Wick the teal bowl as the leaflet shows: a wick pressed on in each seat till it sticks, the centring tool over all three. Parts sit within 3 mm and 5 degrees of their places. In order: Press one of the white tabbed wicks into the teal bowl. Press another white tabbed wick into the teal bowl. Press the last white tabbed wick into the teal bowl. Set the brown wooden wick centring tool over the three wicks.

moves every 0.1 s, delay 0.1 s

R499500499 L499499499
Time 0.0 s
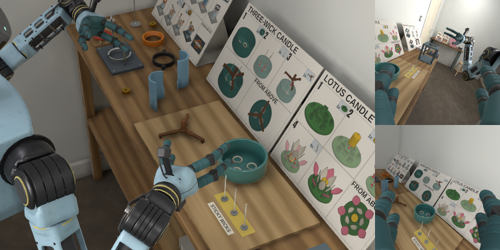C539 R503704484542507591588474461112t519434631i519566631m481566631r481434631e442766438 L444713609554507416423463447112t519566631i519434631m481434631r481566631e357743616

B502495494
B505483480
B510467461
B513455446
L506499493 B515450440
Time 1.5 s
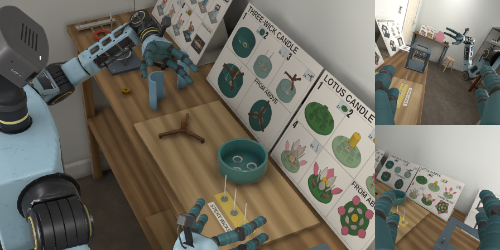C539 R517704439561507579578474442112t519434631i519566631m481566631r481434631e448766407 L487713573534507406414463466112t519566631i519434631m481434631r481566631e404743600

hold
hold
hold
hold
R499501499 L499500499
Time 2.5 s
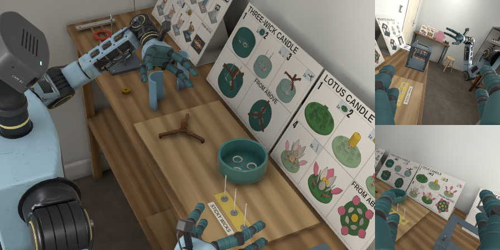C539 R517709439561507579578474443112t519434631i519566631m481566631r481434631e448772407 L487718573534507406414463466112t519566631i519434631m481434631r481566631e404748600

R499517499e502518499 L499517499e501519500
hold
hold
hold
hold
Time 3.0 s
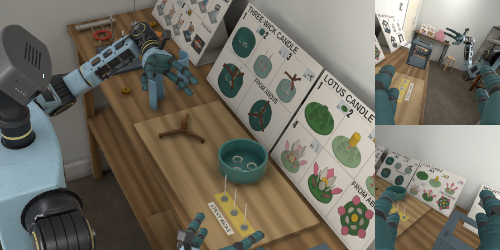C539 R517713439561507579578474443112t519434631i519566631m481566631r481434631e448776407 L487723573534507406414463466112t519566631i519434631m481434631r481566631e404752600

R519502491t500503500i500497500m500497500r500503500 L500503506504493502500t500497500i500504500m500504500r500496500
R540504483t500512500i500488500m500488500r500512500 L501506511507487504500t500488500i500512500m500512500r500488500
R558506481t500512500 L501508516510481506500t500488500i500512500m500512500r500488500
R562508487499501501500t500511500i500489500m500489500r500511500 L502509518512478507500t500489500i500511500m500511500r500489500
R548510510497502505500t500511499i500490499m500490499r500510499 L502509519512477508500t500489500i500511500m500511500r500489500
R527511536494504509500t500511500i500489500m500489500r500511500 L502509520513477508500t500489500i500511500m500511500r500489500
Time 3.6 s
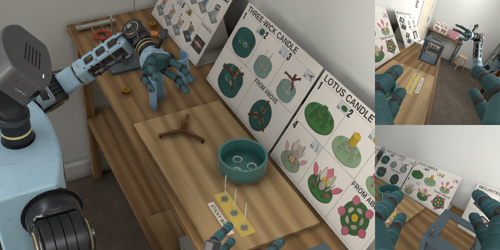C539 R531715434560507580578474443091t519447631i519554632m481554632r481446632e455773403 L488725577548516414422463450091t519553631i519446631m481446631r481554631e398751602

R506511557492504512500t500511500i500489500m500489500r500511500 L502509520513477508500t500489500i500511500m500511500r500489500
R492510568491504513500t500512500i500488500m500488500r500512500 L502509520513477507500t500489500i500511500m500511500r500489500
R484510572492504512500t500512500i500489500m500489500r500511500 L502509519512477507500t500489500i500511500m500511500r500489500
R481510573492504512500t500512500i500488500m500488500r500511500e520484489 L503509518512477507500t500488500i500511500m500511500r500489500
R480509573493503512500t500512500i500488500m500488500r500512500e531479491 L503510518512477507500t500488500i500512500m500512500r500488500
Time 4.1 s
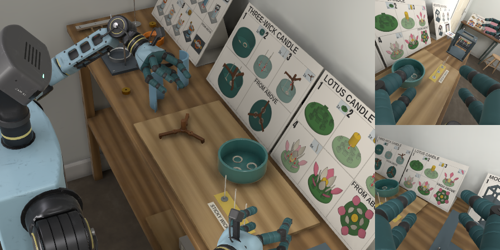C539 R537719453561523576579480442056t519465631i519538631m481538631r481462631e459768398 L490729586568535436445466423058t519536631i519462631m481462631r481538631e387745605

R480509573493503512500t500512500i500488500m500488500r500512500e542472494 L503511517513477507500t500494500i500512500m500512500r500488500
R480509573493503512500t500511500i500487500m500487500r500513500e552466499 L503511516513477507500t500494500i500506500m500506500r500494500
R480510572492503512500t500506500i500489500m500489500r500511500e559464511 L503512515513477507500t500499499
R480510572492503511500t500503500i500494500m500494500r500506500e562468529 L503516516512477508500t500492498i500509497m500509497r500491497
R481511571492503512500t500503499i500496499m500496499r500504499e560475548 L503522518512477508500t500499499i500502499m500502499r500498499
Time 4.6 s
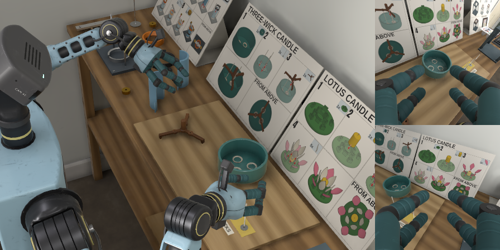C539 R531723481560540570579487440022t519482631i519520632m481520632r481479632e475758397 L492734593579550466474477406033t519524631i519474632m481474632r481526632e379737608

R483513571492503512500t500501500i500498500m500498500e553484564 L504530520512477508500t500495499i500509498m500509498r500491498
R484516572492503512500e543489572 L504537521513477507500t500502501i500499501m500499501r500501501
R486522571492503511500r500501500e531494573 L504543520513477507500r500502501
R489529569493503511500e519497569 L504544518512478507500
R493536565493503510500e509502562 L502533512509483505500
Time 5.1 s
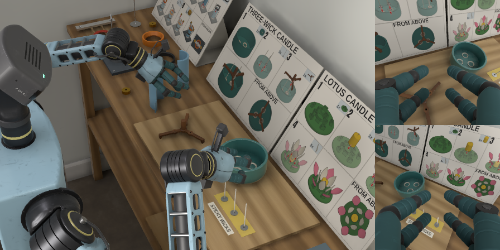C539 R526730508555556562578494437017t519484631i519517631m481517631r481483631e495752418 L494746601579562499505492400026t519521631i519479631m481479631r481521631e377732609

R496542562493502510500
R498546559493502510500
R499546554494502510500
R499535540e499498530
R499520523498501504500
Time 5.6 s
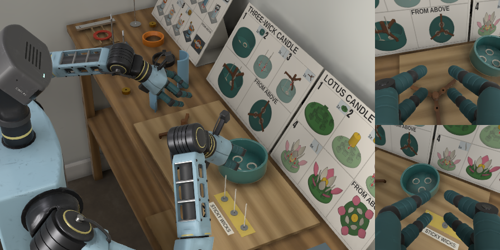C539 R525746531548569554576498435017t519484631i519517631m481517631r481483631e497753439 L495754605575564515520500402028t519522631i519478631m481478631r481522631e380736608

hold
hold
hold
hold
hold
